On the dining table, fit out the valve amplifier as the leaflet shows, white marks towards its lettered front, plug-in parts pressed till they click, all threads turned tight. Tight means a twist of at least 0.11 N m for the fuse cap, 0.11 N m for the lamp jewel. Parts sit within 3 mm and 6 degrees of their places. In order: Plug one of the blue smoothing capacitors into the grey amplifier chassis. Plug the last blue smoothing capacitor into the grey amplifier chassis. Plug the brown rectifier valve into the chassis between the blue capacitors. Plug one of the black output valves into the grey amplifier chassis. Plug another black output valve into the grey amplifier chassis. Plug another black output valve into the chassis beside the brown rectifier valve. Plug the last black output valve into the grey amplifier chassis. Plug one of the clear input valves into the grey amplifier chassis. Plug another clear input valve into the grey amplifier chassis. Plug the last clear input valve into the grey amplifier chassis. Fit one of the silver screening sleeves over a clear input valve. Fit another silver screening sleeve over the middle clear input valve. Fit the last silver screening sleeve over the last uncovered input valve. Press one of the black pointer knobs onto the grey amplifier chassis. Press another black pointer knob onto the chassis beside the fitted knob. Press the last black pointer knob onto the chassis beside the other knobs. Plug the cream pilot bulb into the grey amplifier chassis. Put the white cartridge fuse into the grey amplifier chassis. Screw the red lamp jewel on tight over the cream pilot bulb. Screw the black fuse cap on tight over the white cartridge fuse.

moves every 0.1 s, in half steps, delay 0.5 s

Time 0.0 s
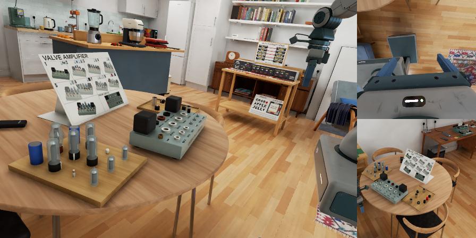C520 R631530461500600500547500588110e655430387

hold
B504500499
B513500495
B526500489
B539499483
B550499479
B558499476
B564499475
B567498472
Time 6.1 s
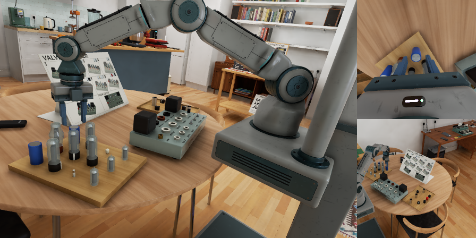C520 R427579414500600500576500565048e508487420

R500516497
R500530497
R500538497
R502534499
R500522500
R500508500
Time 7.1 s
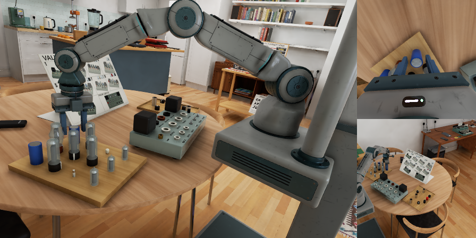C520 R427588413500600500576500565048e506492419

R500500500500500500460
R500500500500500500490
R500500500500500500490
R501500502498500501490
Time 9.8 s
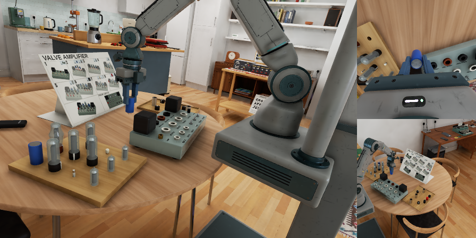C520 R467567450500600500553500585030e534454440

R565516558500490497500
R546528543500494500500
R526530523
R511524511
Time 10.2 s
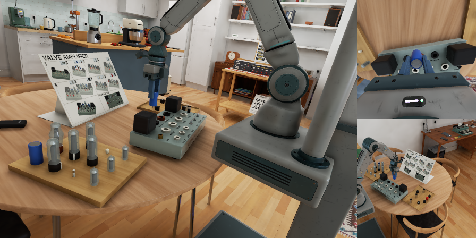C520 R487563468499600500539501592030e548446448

hold
hold
hold
R500500500
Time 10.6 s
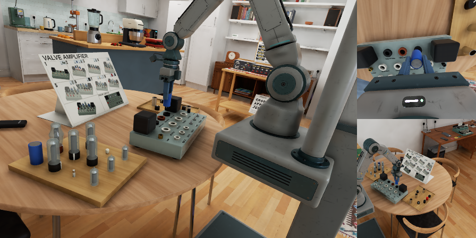C520 R499567479500600500533500594030e554445453

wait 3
R502502499
R500506497
R500510497
R499512498
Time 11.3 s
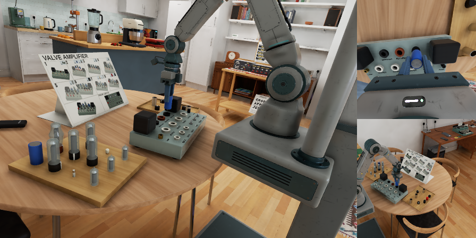C520 R500569480500600500533500594030e553446455

R499510498
R499508498
R500508500
R500510500
R500510500
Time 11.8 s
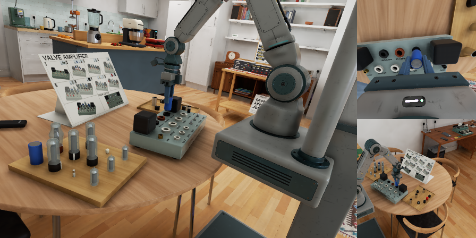C520 R500571480500600500533500594030e553446455

R502512499
R502514499
R500516500
R500518500
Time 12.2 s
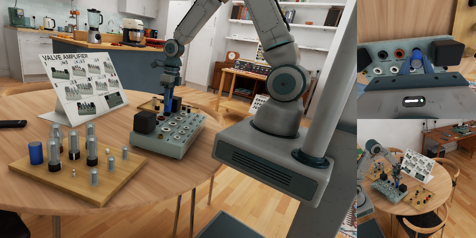C520 R500573480500600500533500594030e551447455

R500520500
R502518499
hold
hold
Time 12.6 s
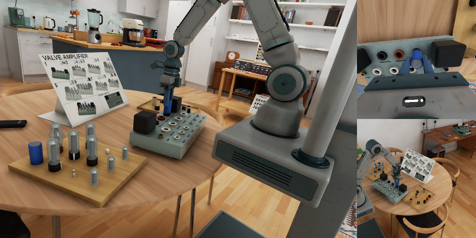C520 R500574479500600500533500594030e551448456

R502506499
R502498499
hold
R502496499
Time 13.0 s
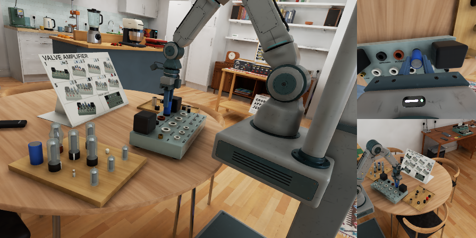C520 R500575479500600500533500594030e550448456

hold
hold
R500500500500500500500
hold
hold
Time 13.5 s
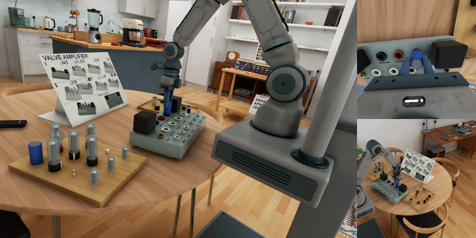C520 R500575479500600500533500594030e550448456

hold
R500500500500500500510
hold
hold
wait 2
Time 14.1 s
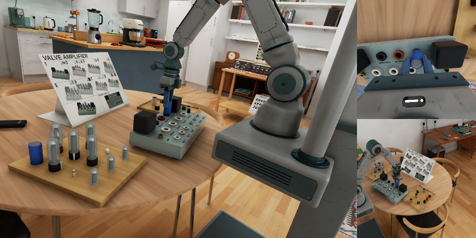C520 R500575479500600500533500594030e550448456

hold
R500488500
R500472497
R496454495
R489444486499498498500
R466448463500496500500
R445462436498492501507
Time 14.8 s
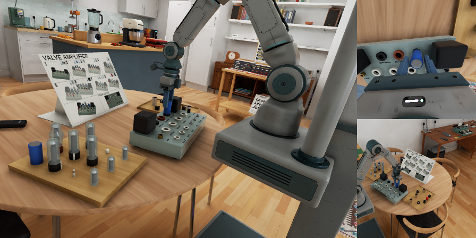C520 R500575479500600500533500594040e550448456

R426478415500490503500
R419486406500488503500
R417494400500486503500
R414498400500486503500
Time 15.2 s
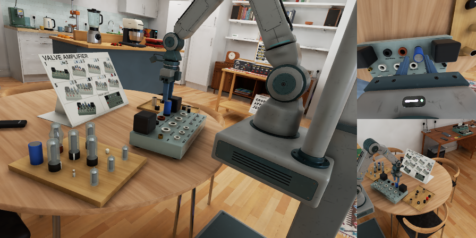C520 R498565477500600500532500595040e554445453

R414500400498486504500
R414498400499484506500
R415498401499482506500
R414498400501482504500
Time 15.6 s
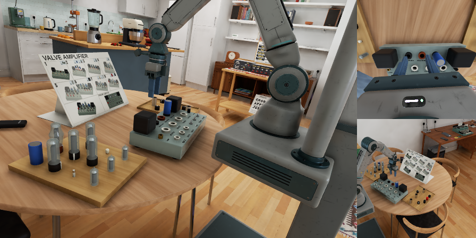C520 R483561460498600500525501597047e550445446

R414500400499482506500
R414500400499482506500
R415498401499484506500
R414498400501484504500
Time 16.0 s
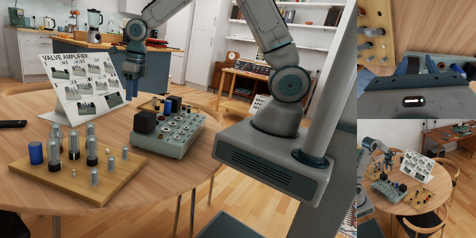C520 R465560439496600499514501599047e540450440

R414500400501484504500
R415504401499484506500
R417514403499484506500
R419526406501486504500
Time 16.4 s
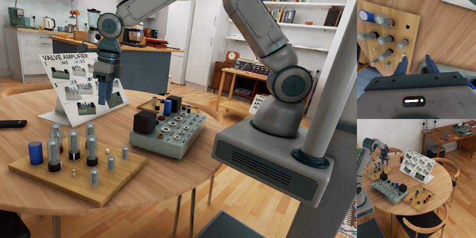C520 R448560418493600498502502600047e529458432

R430548417501490504500
R445564436501492504500
R466568463501494504500
R482564481500496503500
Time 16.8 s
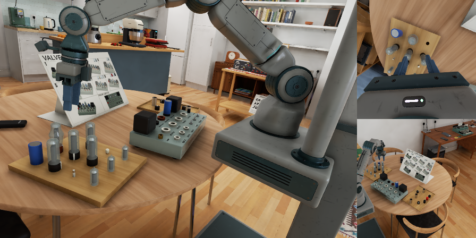C520 R428561395490599497489502599047e514476419

R492546493500498503500
R496528498
R500512500
hold
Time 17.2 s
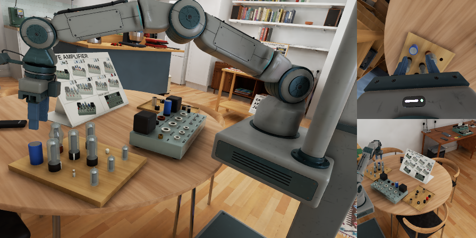C520 R417571382489599498483500599047e507493410

hold
hold
hold
R500506497
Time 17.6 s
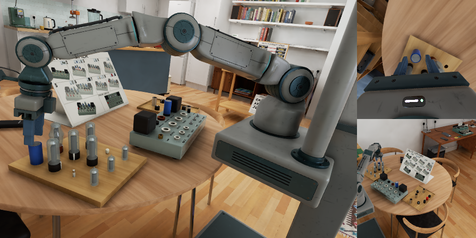C520 R415580380488599498481500598047e505502407

R502516496
R502530496
R502538499
R500534500
R500522500
